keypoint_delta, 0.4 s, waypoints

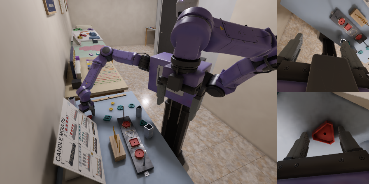R -350 698 772, 0 100 0, -62 0 -79, 70. L 118 248 325, 0 100 0, -75 0 66, 94. Base. Camera 718, 1 52 85, 100 -3 0

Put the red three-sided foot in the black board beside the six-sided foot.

R501500500483501480514500520 B500500500
